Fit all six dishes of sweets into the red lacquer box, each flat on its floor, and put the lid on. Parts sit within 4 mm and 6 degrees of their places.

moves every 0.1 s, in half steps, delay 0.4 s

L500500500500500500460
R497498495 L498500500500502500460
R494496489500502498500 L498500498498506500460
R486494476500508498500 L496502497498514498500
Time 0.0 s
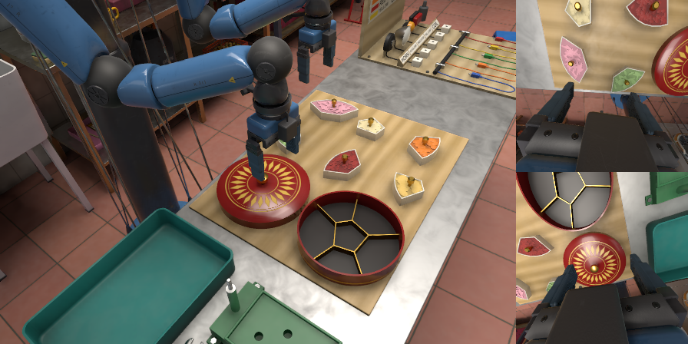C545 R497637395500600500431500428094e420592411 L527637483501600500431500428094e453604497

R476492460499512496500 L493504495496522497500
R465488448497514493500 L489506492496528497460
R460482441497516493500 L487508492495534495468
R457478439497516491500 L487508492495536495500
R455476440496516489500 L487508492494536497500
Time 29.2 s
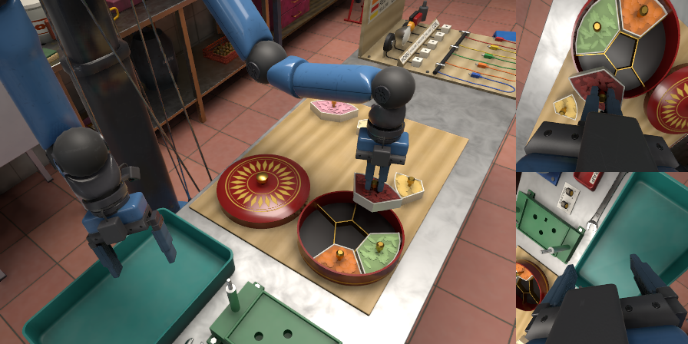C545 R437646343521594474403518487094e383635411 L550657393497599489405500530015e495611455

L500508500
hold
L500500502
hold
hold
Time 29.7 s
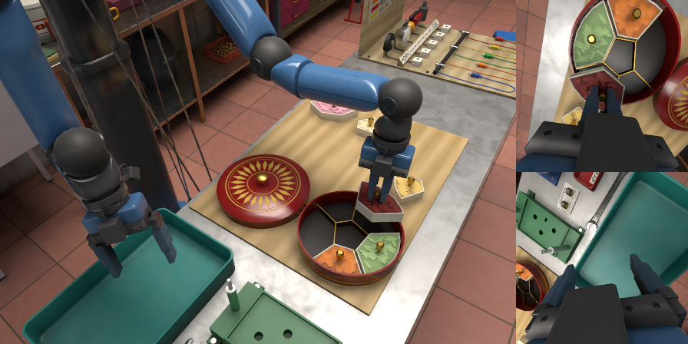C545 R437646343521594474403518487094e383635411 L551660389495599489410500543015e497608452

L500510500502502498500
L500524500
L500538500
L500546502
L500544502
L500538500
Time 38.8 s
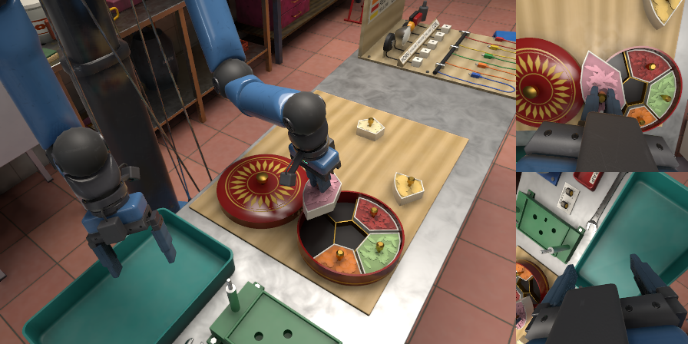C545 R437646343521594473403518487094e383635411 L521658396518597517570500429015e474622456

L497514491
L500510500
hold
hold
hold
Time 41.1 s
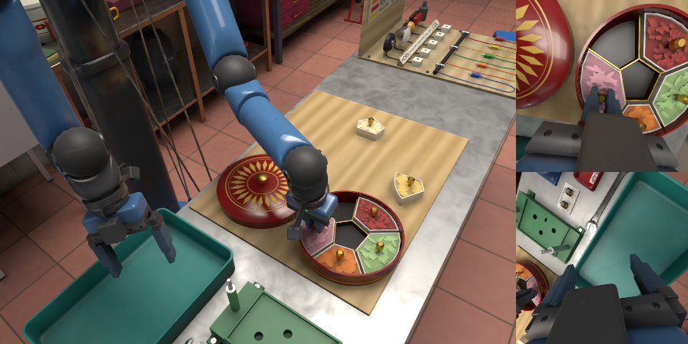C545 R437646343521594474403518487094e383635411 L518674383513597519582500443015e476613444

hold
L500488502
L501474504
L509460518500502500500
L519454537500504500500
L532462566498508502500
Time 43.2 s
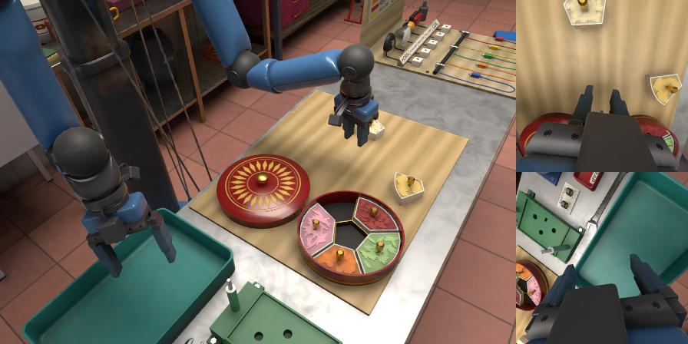C545 R437646343521594474403518487094e383635411 L550662444512599510564500423032e479629479

L533512564498508502500
L523518546500504502500
L513520522
L503516507
L500508500
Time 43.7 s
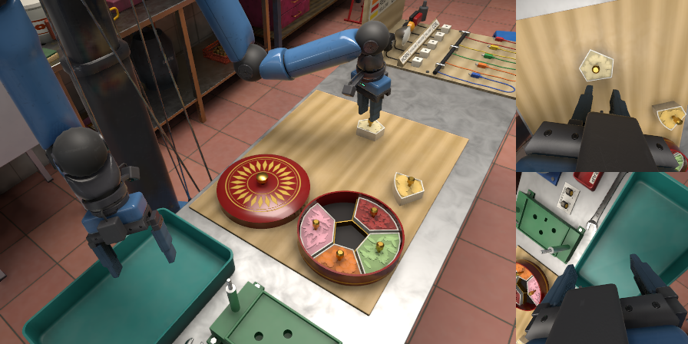C545 R437646343521594474403518487094e383635411 L563663468511599507554500416032e484628487

L500502500500502498500
hold
L498500500500500500500
L500502500
L500514500
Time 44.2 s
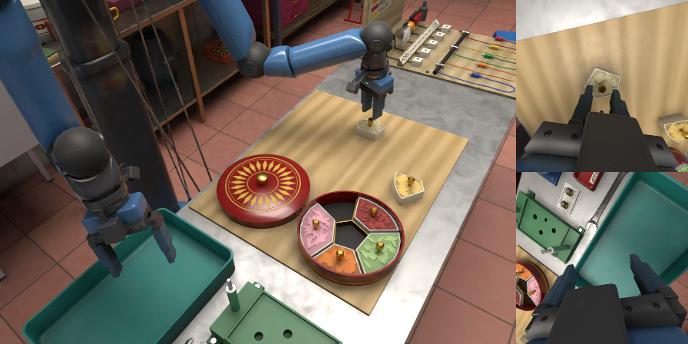C545 R437646343521594474403518487094e383635411 L566667474510599506552500415032e485628489

L500528498
L500534498
L500532500500500500468
L500522502
L500512500
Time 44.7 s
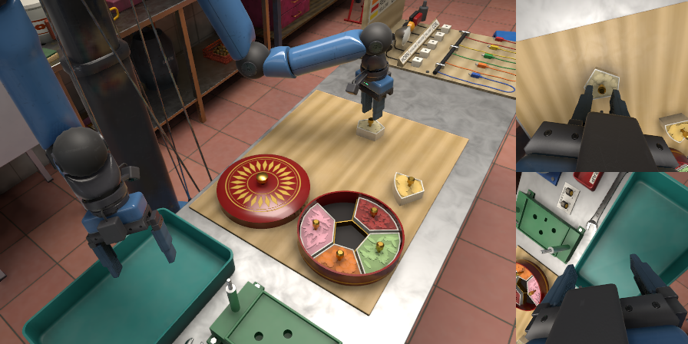C545 R437646343521594474403518487094e383635411 L567669474510599506552500414032e485628489

hold
hold
hold
hold
hold
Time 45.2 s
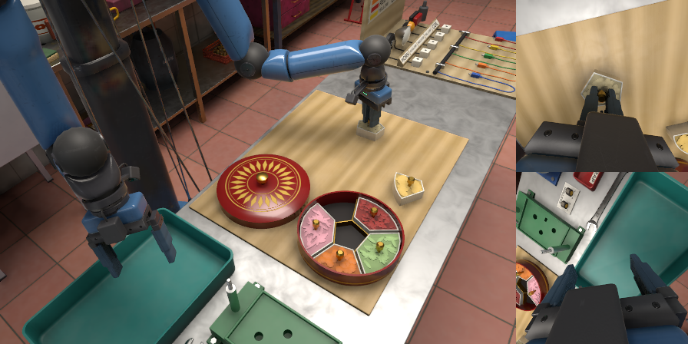C545 R437646343521594474403518487094e383635411 L567676474510599506552500415015e484629489

L500490500
L498476498
L496456485500504500500
L489442466500512500500
L481444438500522500500
L474456417500528502500
L472468405500532502500
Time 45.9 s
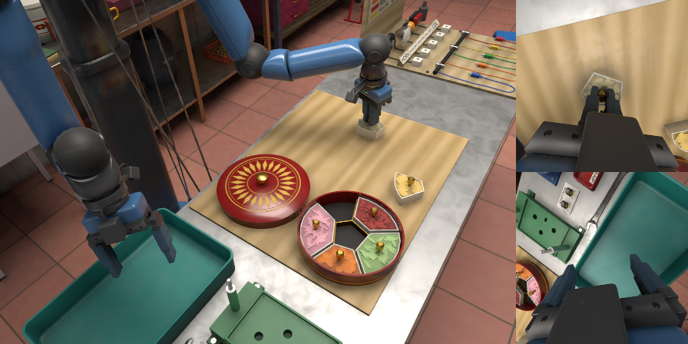C545 R437646343521594474403518487094e383635411 L567673474510599506552500415015e484629489

L471478400500534500500
L469486400500534500500
L469490400500534500500
L469494400500534500500
L469496400498534502500
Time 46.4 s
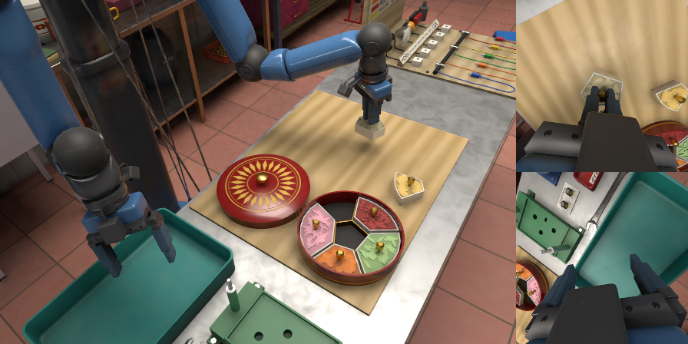C545 R437646343521594473403518487094e383635411 L561661456511599504533500406015e485628483

L469496400498534502500
L469494400498534500500
L469494400498534500500
L468496402500534500500
L469496400500536500500
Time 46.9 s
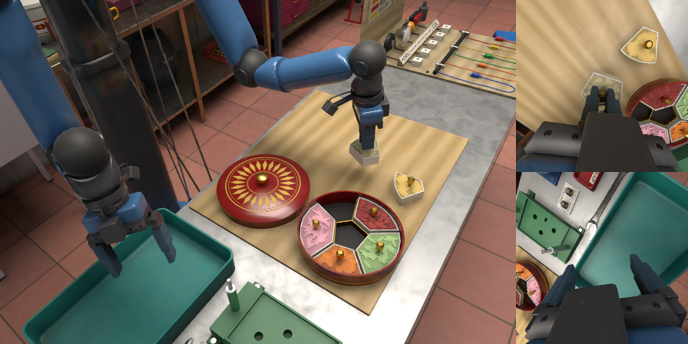C545 R437646343521594473403518487094e383635411 L553659429512599501501501400015e485625473

L467496402498534500500
L470496406498532500500
L472500417498528500500
L478506432500524500500
L483510451500518500500
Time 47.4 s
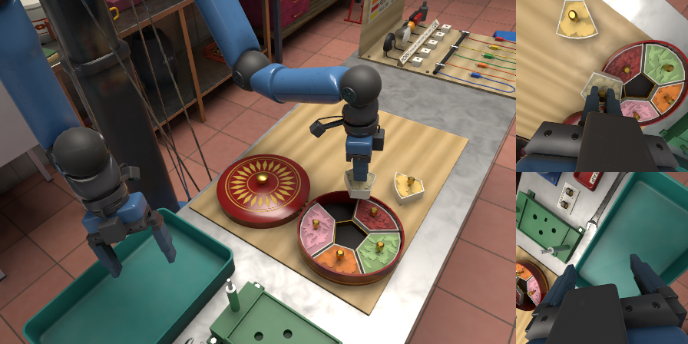C545 R437646343521594473403518487094e383635411 L544658401511599497468501405015e485620460

L492512474498510500500
L497514491
L500510500
hold
hold
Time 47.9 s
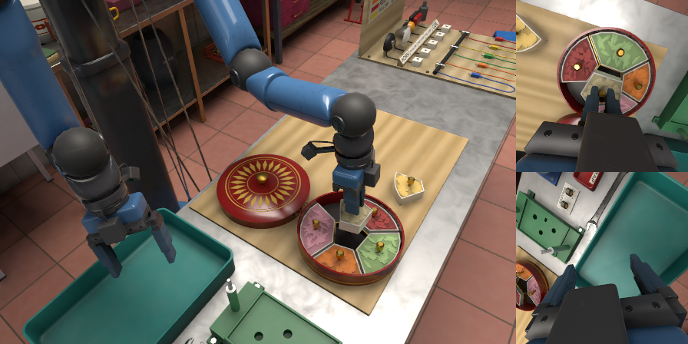C545 R437646343521594474403518487094e383635411 L537659380510599494446501416015e486612448

hold
L498510502
L497524504
L497538504
L500542502
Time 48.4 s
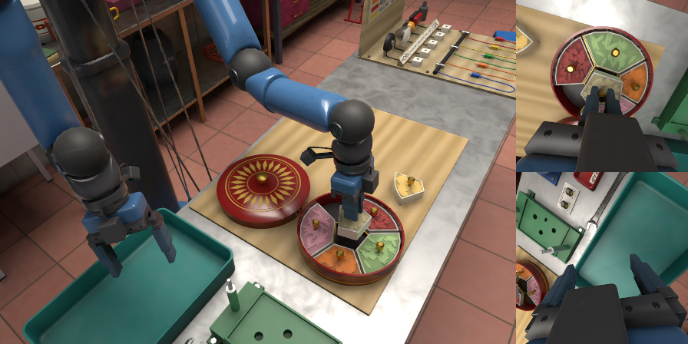C545 R437646343521594474403518487094e383635411 L537661379510599493445500417015e485612448

L500542500
L500536500
L498524500
L498514500
hold
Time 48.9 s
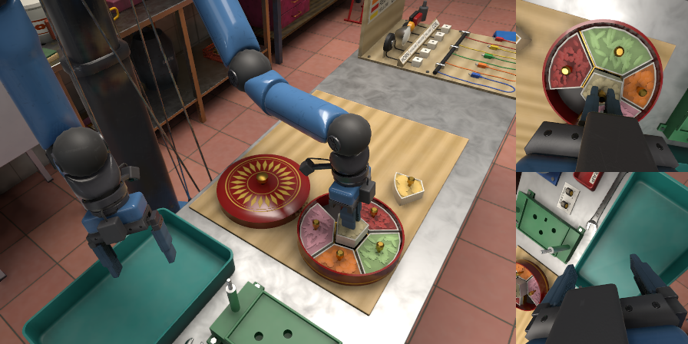C545 R437646343521594474403518487094e383635411 L537670380510599494445500417015e485613449

hold
L500500500500500502517
L500498500
L500498500500500500500
hold
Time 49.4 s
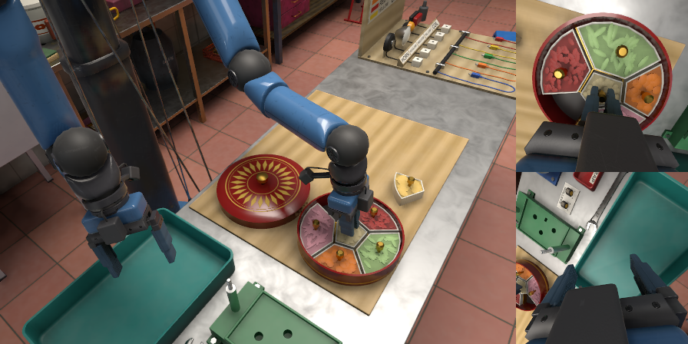C545 R437646343521594474403518487094e383635411 L536674379510599493445500417015e485613449

hold
hold
hold
hold
L502488500
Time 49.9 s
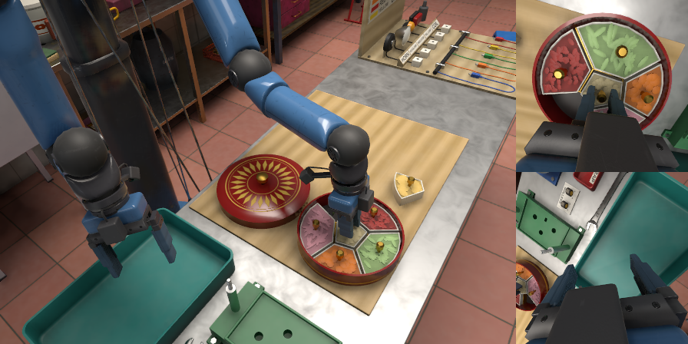C545 R437646343521594474403518487094e383635411 L536674379510599493445500417031e485613449

L504476503
L514460512
L529452525500498500500
L552460542500496500500
L572474560500496500500
L581486567500496500500
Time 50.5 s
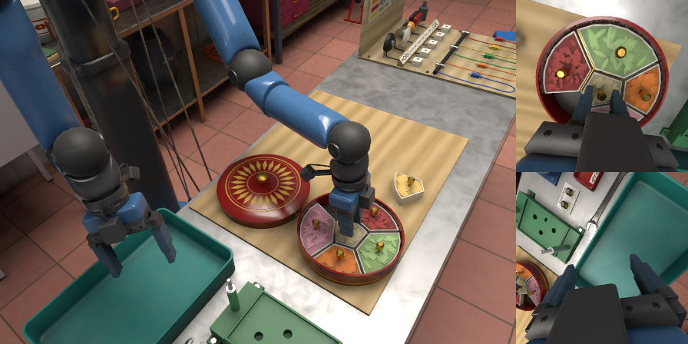C545 R437646343521594474403518487094e383635411 L537672379510599493445500417032e485613449

L583492567500496500500
L583498565502494500500
L581500565
L575502562500496498500
L568504557500496498500
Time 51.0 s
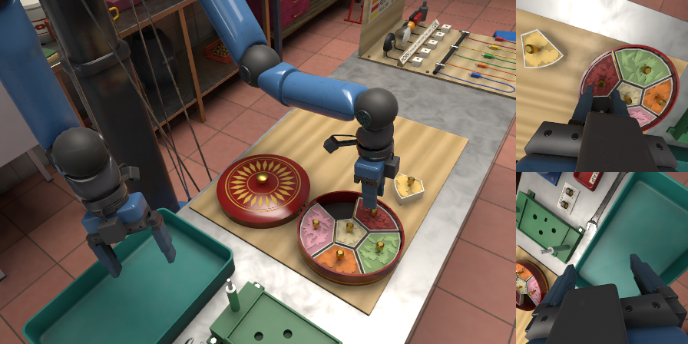C545 R437646343521594474403518487094e383635411 L554663394510599493448500415032e494612455

L554512545500496500500
L540518532
L520520517
L506516503
L500508500
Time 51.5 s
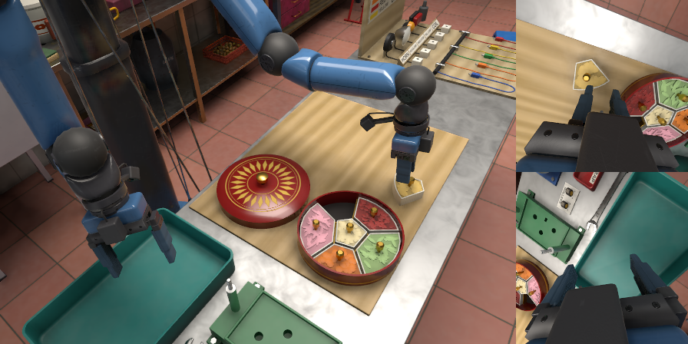C545 R437646343521594474403518487094e383635411 L573663409510599494451500413032e503609459

hold
hold
hold
L498514500
L498530500
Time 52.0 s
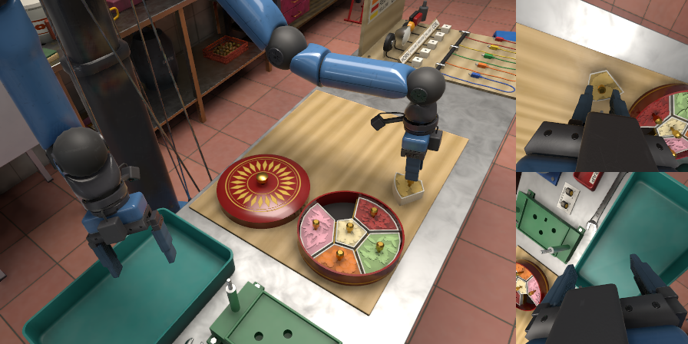C545 R437646343521594474403518487094e383635411 L579668413510599494452500412032e506607461

L498536500500500498500
L500530500500498498468
L498520500
L500508500
L500504500
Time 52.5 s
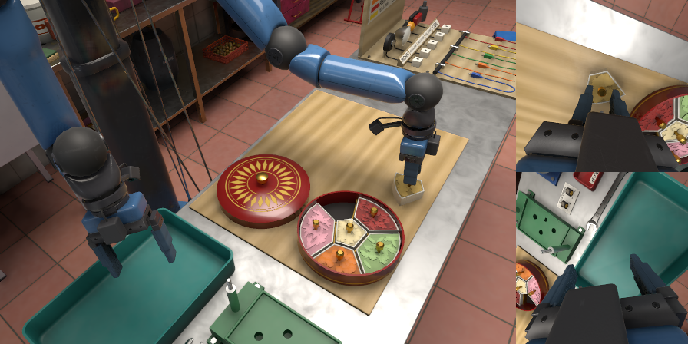C545 R437646343521594474403518487094e383635411 L579672413510599494452500412032e506607461

hold
hold
hold
hold
L498488500
